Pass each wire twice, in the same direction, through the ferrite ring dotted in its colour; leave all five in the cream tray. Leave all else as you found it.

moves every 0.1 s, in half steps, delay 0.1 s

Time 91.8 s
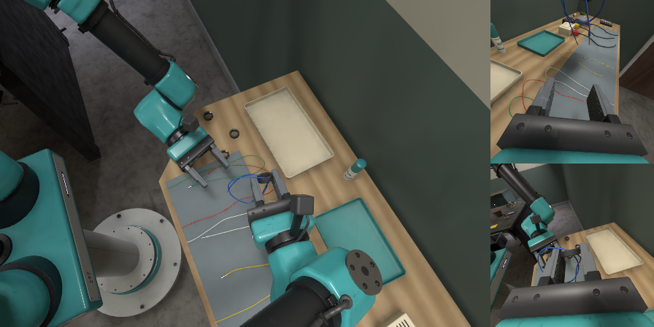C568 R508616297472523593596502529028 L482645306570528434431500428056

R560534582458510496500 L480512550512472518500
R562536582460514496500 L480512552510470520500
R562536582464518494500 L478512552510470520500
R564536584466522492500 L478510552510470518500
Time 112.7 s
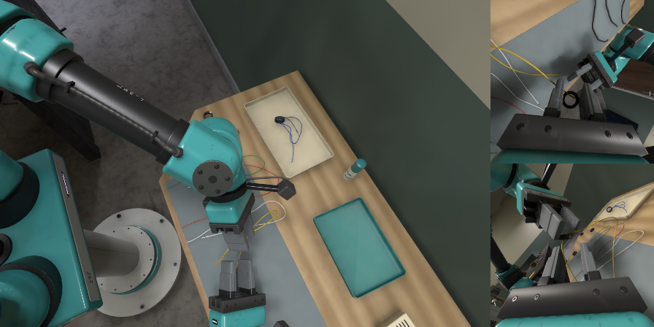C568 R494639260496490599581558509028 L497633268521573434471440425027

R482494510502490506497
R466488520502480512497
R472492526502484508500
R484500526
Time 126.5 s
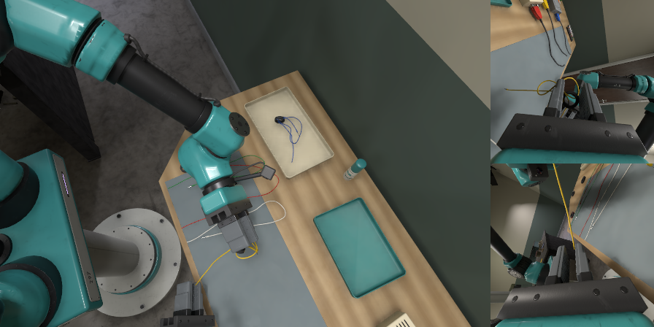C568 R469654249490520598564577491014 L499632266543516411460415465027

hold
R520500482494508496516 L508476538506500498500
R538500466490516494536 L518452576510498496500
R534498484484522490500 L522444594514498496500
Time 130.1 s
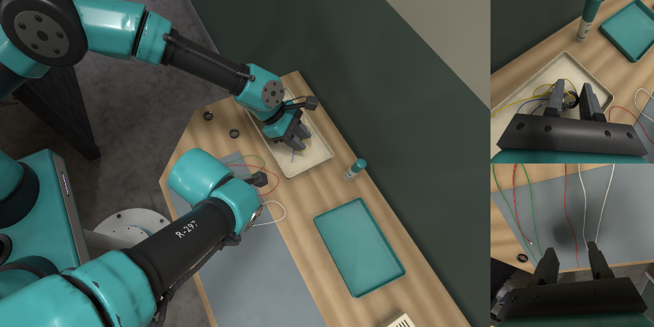C568 R483655292506600503544500410050 L537662333568564465455499411027

L502518494502500500513
L500510500
hold
L500500500
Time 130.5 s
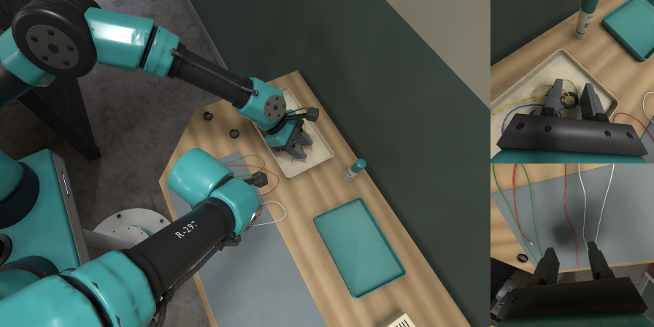C568 R483655292506600503544500410050 L538666331568565466456500410037

hold
hold
hold
hold
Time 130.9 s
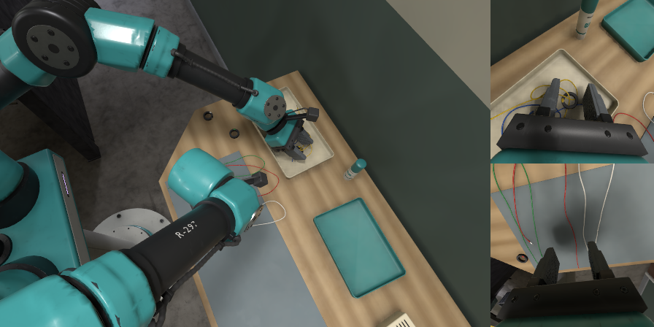C568 R483655292506600503544500410050 L538666331568565466456500410040

hold
hold
hold
hold
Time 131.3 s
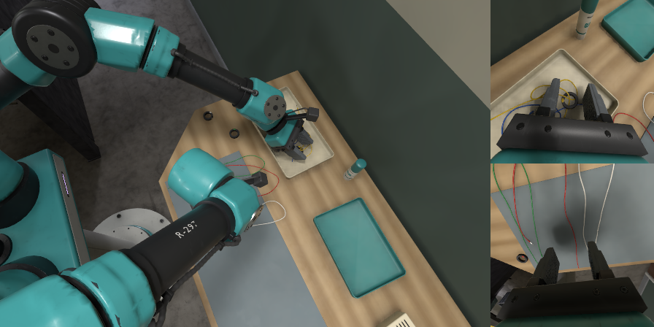C568 R483655292506600503544500410050 L538666331568565466456500410040

L478478510
L456456520
R500498500 L442450518498502498500
L432462506494506498515
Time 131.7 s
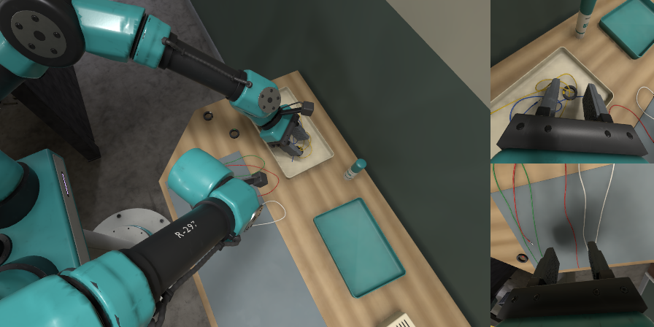C568 R483655292506600503544500410050 L533661333569564466456500410040

L416474496492508498500
L406490484490510496500
L400494478488508494500
L400494478488506494500
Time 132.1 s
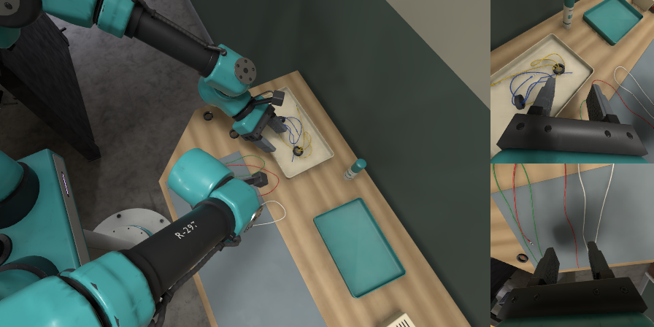C568 R483654292506600503544500410050 L515655332568561460451497413055

L400494478490504494500
L400496480492500494500
L400496480494496494500
L398496482496492496500
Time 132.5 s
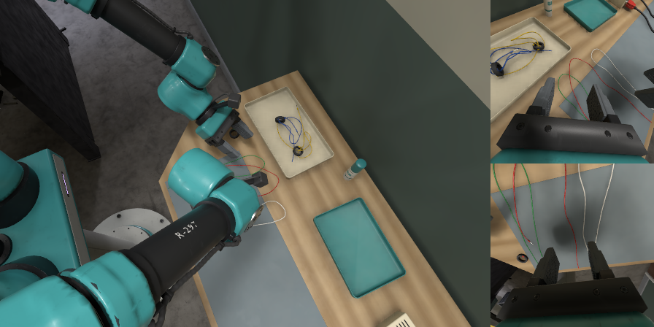C568 R483654292506600503544500410050 L494654328571554455450493414055

L400496482500490498500
L398498482504488500500
L400500482510488502500
L406500484514490506500
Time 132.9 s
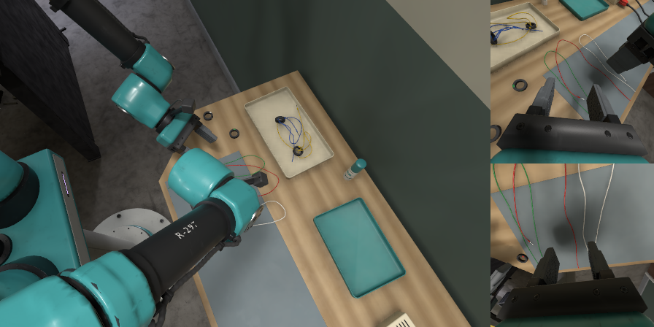C568 R483654292506600503544500410050 L472653324575553461457495410055

L442500492510494504500
hold
hold
hold
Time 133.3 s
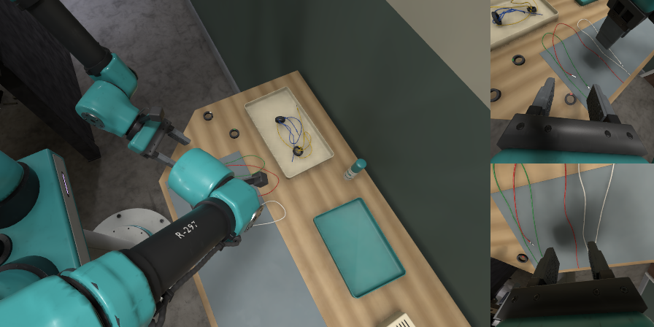C568 R483654292506600503544500410050 L459653322576557469462501407055

R500524500500498502468 L500518494498516500485
R502550498498496504465 L498536490498534500500
R502560498496494506500 L498544492500540500500
R502554498498494504500 L496542492502536500500
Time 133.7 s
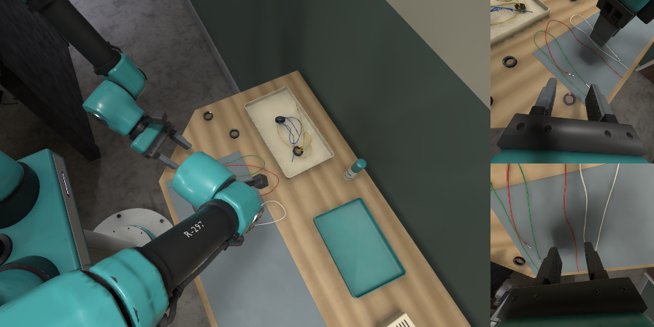C568 R483660292504600502546500411036 L458657321571557459451500413046

R502546500498496502500 L498542494500528502500
R500536500498498502500 L498540496500518502500
R500524500 L500530500
R500514498 L500514500
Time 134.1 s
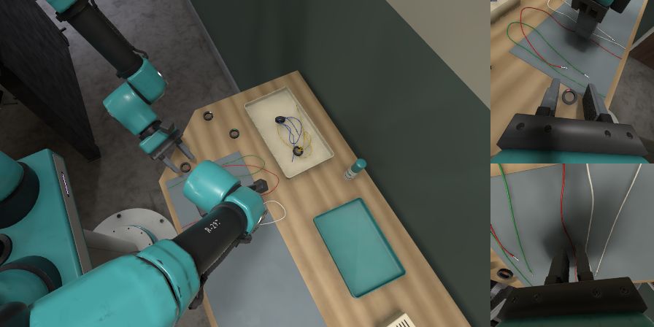C568 R483670292502600501548500413015 L458666320561557445433500426040

R500510500 L500508500500500500500
R500508500 L500508500
L500506500
hold
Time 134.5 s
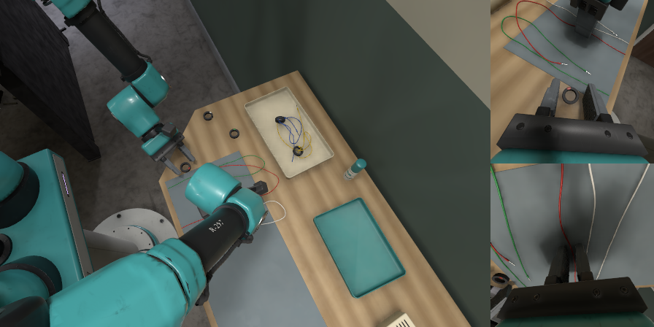C568 R483672291502600501549500413015 L458669320561557445433500426040

hold
R500504500500500500485 L500500500500500500460
hold
hold
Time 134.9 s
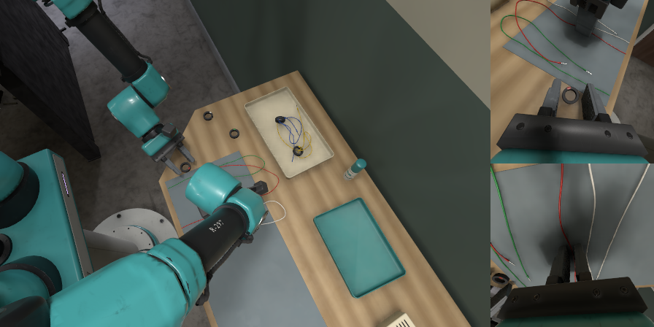C568 R483672291501600500549500413007 L458669320561557445433500426032

hold
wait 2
L500500500500500500507
hold
hold
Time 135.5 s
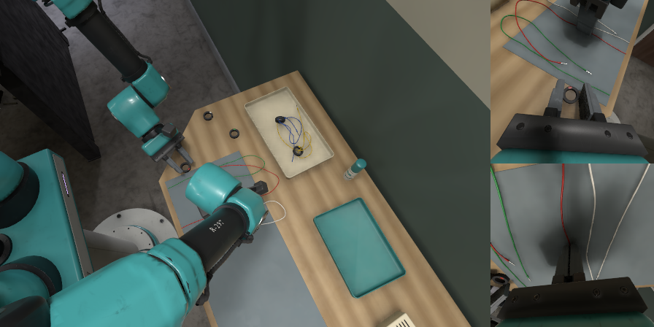C568 R483672291501600500549500413001 L458669320561557445433500426028

hold
L502500498
L504500496
L504500496500500500466
hold
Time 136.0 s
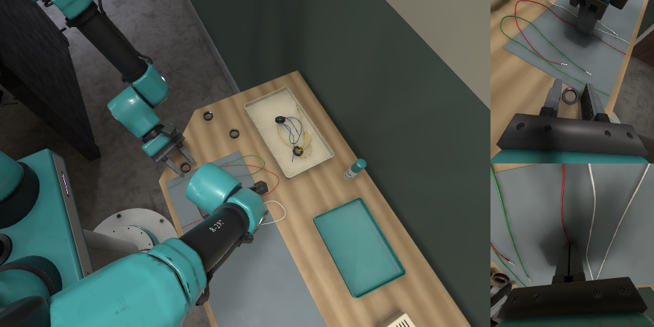C568 R483672291501600500549500413001 L458669319561557445433500426034

hold
hold
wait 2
R506488504512504484500 L504472496494498502500
R512472506524508470500 L510448488484494506500
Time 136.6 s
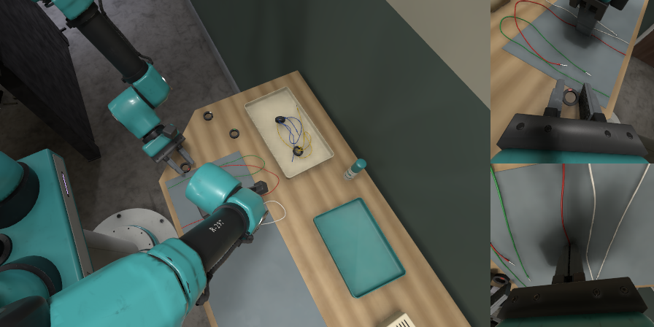C568 R483672291501600500549500413001 L458669319561557445433500426027

R512470508532510468500 L514450480476490508500
R514478510536510472500 L518466476470490510500
R510482510536508480500 L516478480472490510500
R508486508532504486500 L512488484478492510500
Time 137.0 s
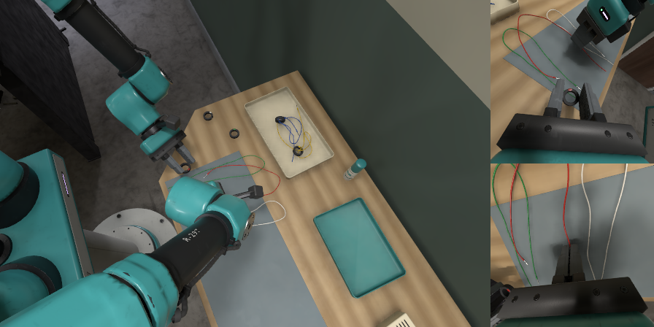C568 R486667293524595522543510410001 L461659315561551439438483423027

R508486508528502488500 L512490486480494508500
R508482510532502494500 L514488482476494510500
R510478512540504500500 L516486478472492512500
R516474514546502506500 L518484474468492514500
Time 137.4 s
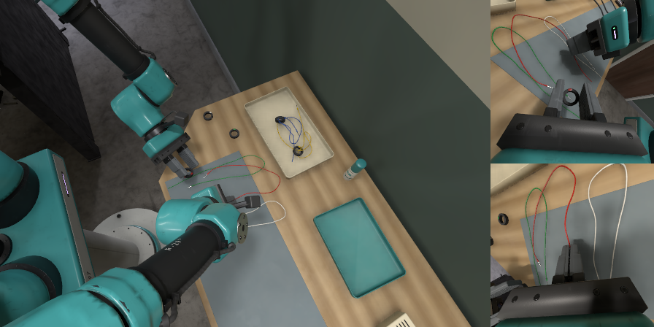C568 R488664295532585543543528414001 L464656312561545434444465425027

R516472516548498510500 L518484476466494516500
R518468518546492512500 L518484476468496516500
R522464518544488516500 L518484474468496516500
R524462520542482520500 L518482476466496518500
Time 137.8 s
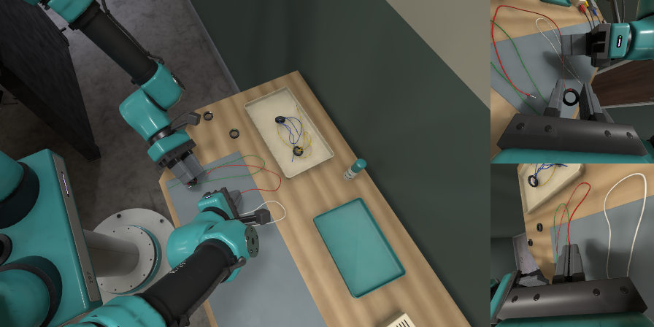C568 R491657299526566570541558430001 L468653306559535427454441434027

R524462520536478522500 L518482476466496520500
R522462520530472526500 L518484474468498520500
R522460518522466528500 L518484474468500520500
R520462516514462528500 L520482474468502520500
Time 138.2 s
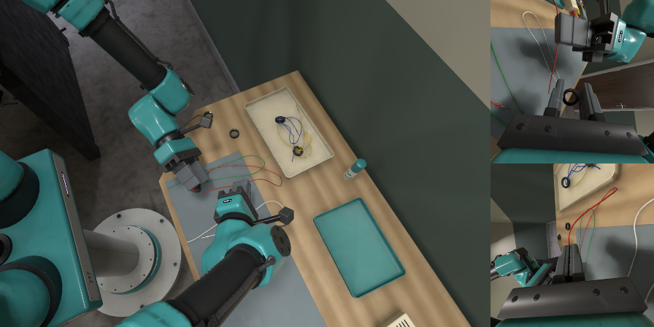C568 R496649303503547588538581456001 L472649300556525421466420450027

R518464516504460528500 L520482476468502520500
R518470512494462524500 L514486480474502516500
R516474510488466520500 L506494490486500508500
R512480506486472516500 L502498498496500502500
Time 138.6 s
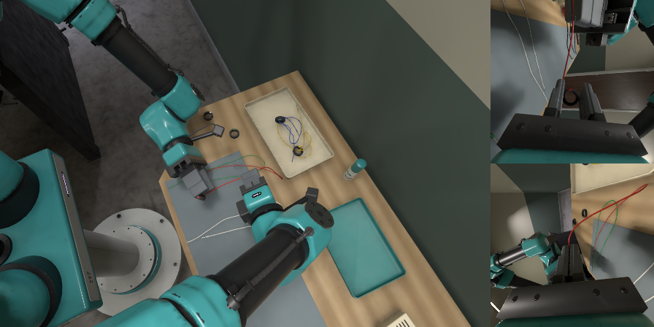C568 R501641306468541586531590469001 L476646295552515416478407470027

R508488506490482510500
R504494502494492504500
R502498500498496502500
hold
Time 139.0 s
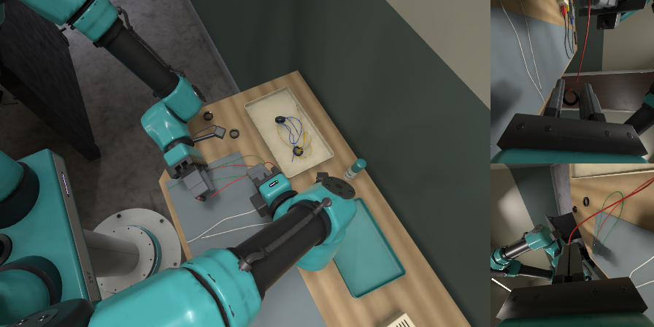C568 R503638307452544576528590466001 L476645295552514416479406472027

hold
hold
hold
R488504508
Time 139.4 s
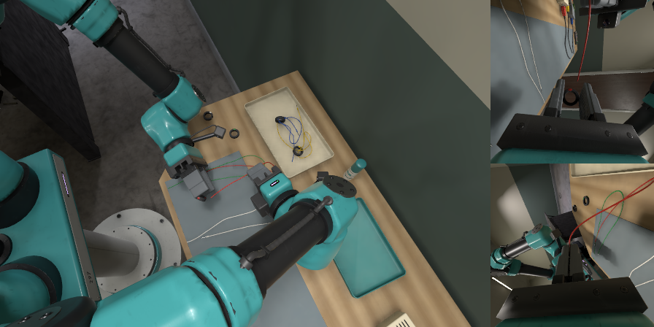C568 R503638307451544576528590466001 L476645295552514416479406472027

R478510514
R476510514
R480508512
R486506508
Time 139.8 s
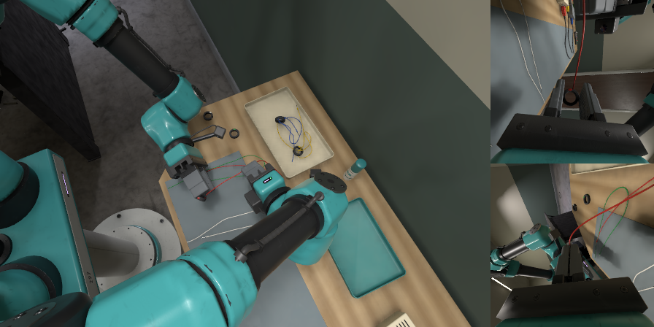C568 R499640309452543576528590466001 L476645295552514416479406472027

R492504504
R496502502
hold
R500500500
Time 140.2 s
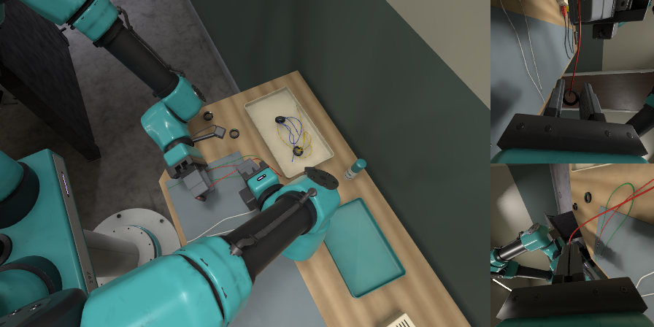C568 R497640311452543576528590466001 L476645295552514416479406472027

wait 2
R498498496
R496498490
R494502482
R492506478
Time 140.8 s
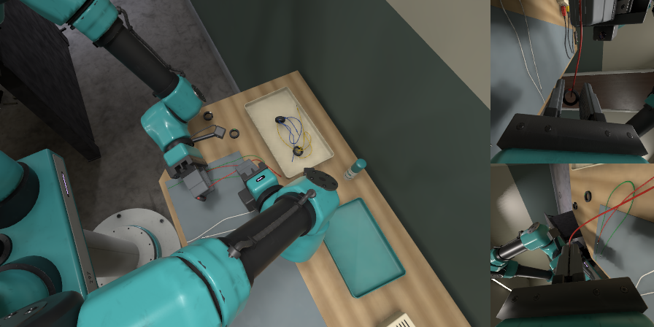C568 R497640310452544576528590466001 L476645295552514416479406472027

R486508472502502500500
R476510470504504500500
R462514468512508500500
R450518466520510500500 L500500500498500502500
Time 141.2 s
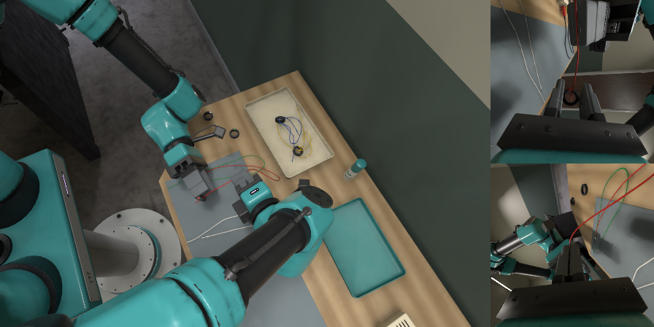C568 R493642304453542577527590467001 L476645295552514416479406472027

R446518466522514498500 L500502500490500512500
R448516468520514500511 L500504500484500520500
R470510478514508500500 L500502500488500516500
hold
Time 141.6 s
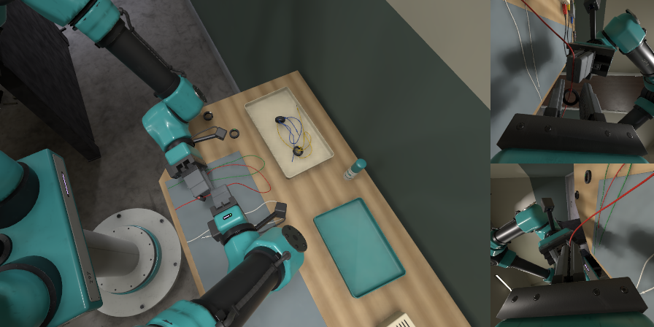C568 R482645297461530587525594479006 L476646295551512415487403478027

hold
R500500500496500498504
R504504496484502486500
R508506492470504476500
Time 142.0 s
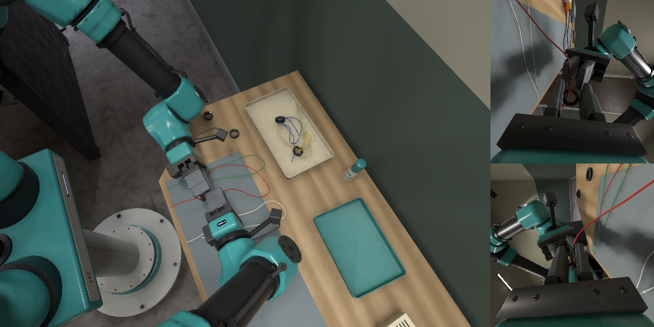C568 R481646296462529588526595480016 L476646295551512415490403480027

R512504482472508470500
R512500474484512472504
R502500466508518484500
R488498464530520496507
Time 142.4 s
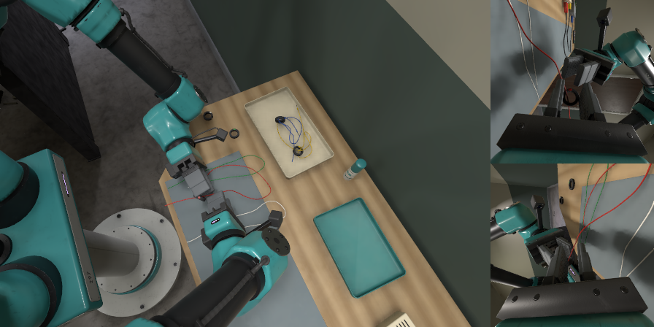C568 R483647292475550583541583462020 L476646295551512415490403480027

R474502464542516504500
R466504472544512508500
R476504484528508508500
hold
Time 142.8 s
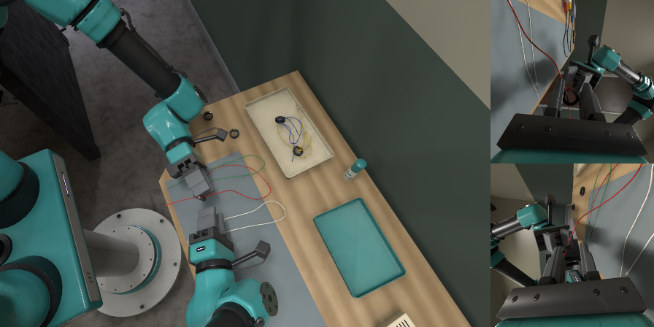C568 R478647285486526596537591481027 L476646295551512415490403480027

hold
hold
R482500508496506510497
R464498516492514522500
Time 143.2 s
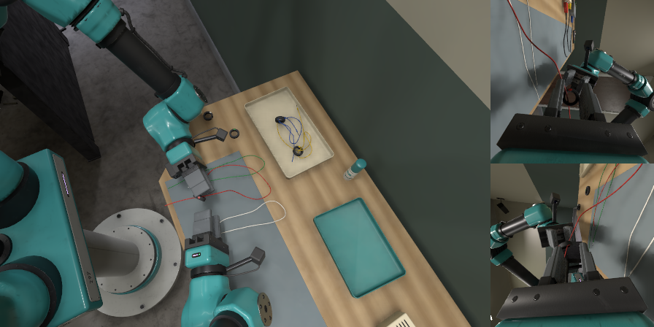C568 R477647284487521597535592484027 L476646295551512415490403480027

R456496518492518526500 L500500500
R456496520492518526500
R458498520492516526500
R462500522492516524500
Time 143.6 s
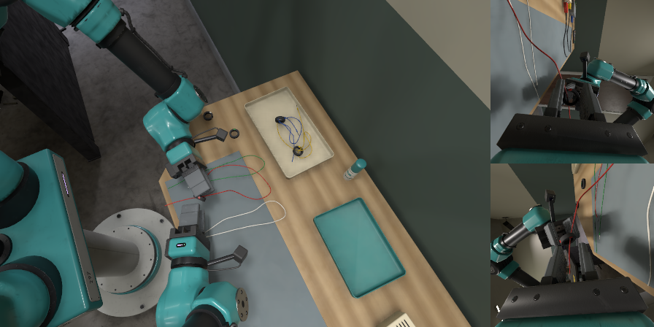C568 R468647288495525597516596476024 L476646295551512415490403480027

R472502526494510514500
R484506526
R492504516500500502500
hold
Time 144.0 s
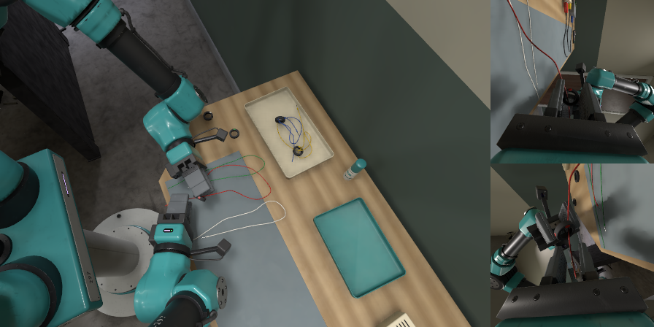C568 R462647294499529596503596471024 L476646295551512415490403480027

R500500500
R500502500500500500476
R500500500
hold
